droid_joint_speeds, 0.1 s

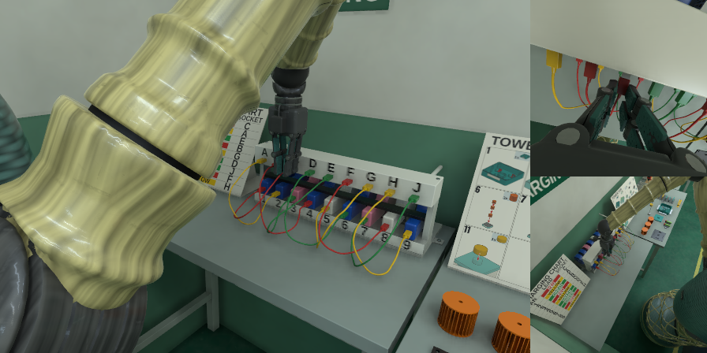R joints 144 18 28 103 -38 -56 47, 732 -136 151, 0 0 -100, -17 -99 0, 15. Torso joints 500. Base. Camera -48 -472 435, 84 42 -34, 46 -89 2

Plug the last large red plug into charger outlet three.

[-0.04, -0.01, 0.00, -0.06, 0.01, -0.02, -0.03, 0.92, 0.000, 0.000, 0.000, 0.00]
